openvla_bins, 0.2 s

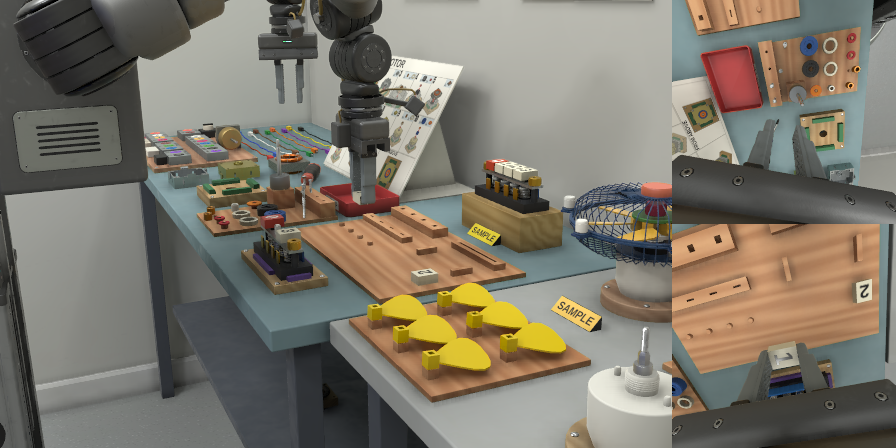R 43 -49 1260, 3 96 29, 34 26 -90, 31. L -88 -247 1562, 3 96 28, -100 2 1, 24. Base. Camera 1274, -3 -96 -28

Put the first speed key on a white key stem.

103 130 124 125 55 107 50 128 128 128 128 128 128 55 128 128 128
